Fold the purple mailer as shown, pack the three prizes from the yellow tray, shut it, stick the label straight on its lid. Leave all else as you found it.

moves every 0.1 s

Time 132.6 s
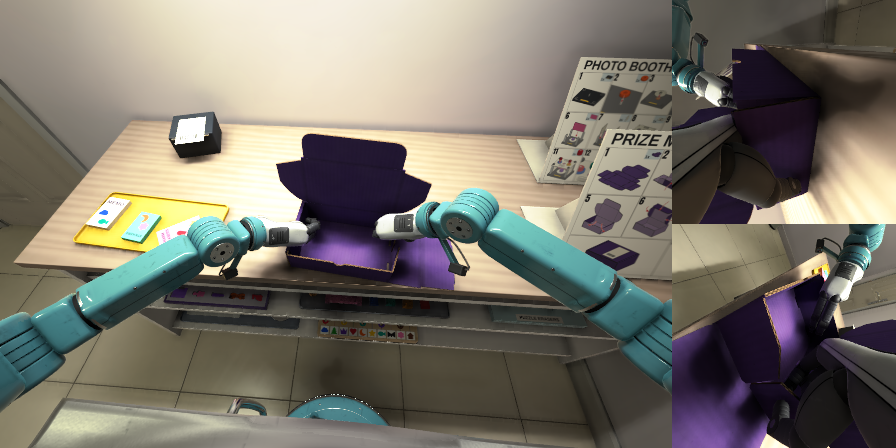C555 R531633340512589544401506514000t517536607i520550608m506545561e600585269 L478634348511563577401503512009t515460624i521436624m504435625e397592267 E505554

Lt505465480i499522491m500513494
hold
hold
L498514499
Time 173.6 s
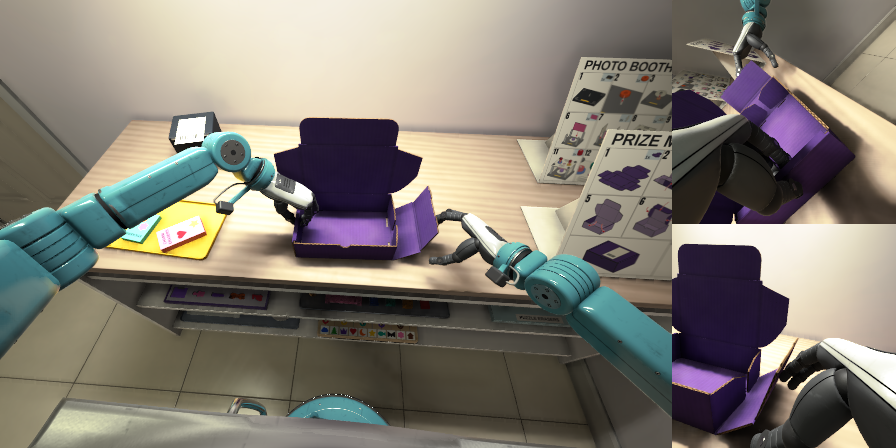C555 R550623330441577525510477597066t515506625i521587625m504587625e612590232 L478628346502600507400501503003t516464623i522447625m503446624e407575294 E505554

R479491502503511486500
R479493501502511487500
R479494502501512487500
R480496502500513488500
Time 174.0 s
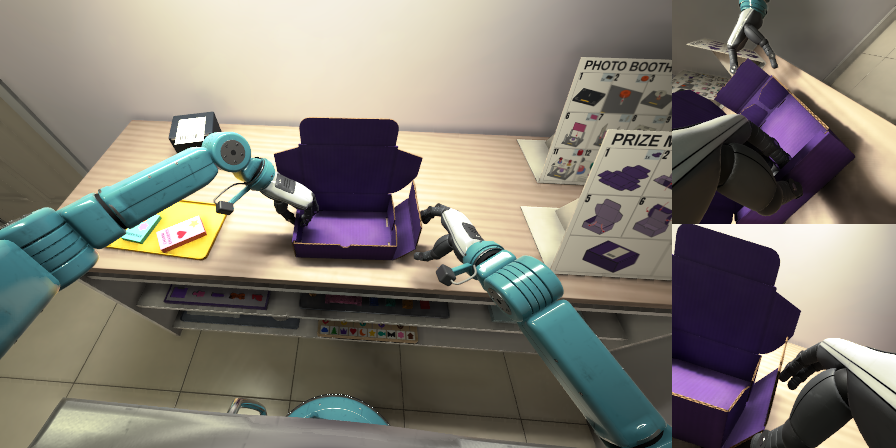C555 R542620331462585536521471593066t515506625i521587625m504587625e593604230 L478628346502600507400501503003t515464623i522447625m503446624e407574294 E505554

R480497502500513489500e456518509
R480499502500511489500
R480501502503508489500
R480504502509505489500
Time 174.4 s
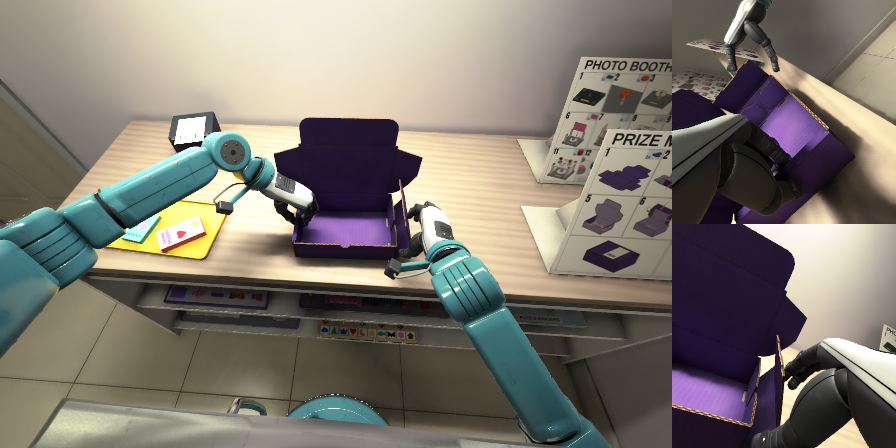C555 R535619331482589542533465588066t515506625i521587625m504587625e576610233 L478628346502600507400501503003t515464623i522447625m503446624e407574294 E505554

R484505501510501491500
R491504501506500495500
hold
hold
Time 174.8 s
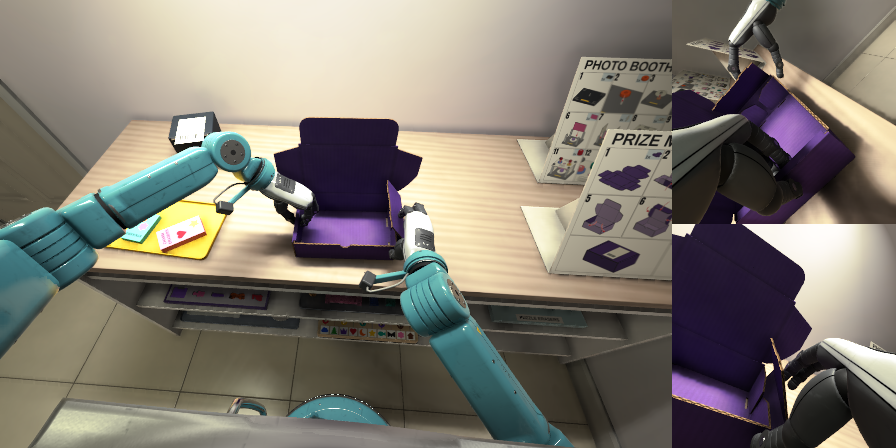C555 R532620332490585551531454583066t515506625i521588625m504587625e571611230 L478628346502600507400501503003t515464623i522447625m503446624e407574294 E505554

hold
R498503501506496496500
R497505500512493493500
R496505499512491492500
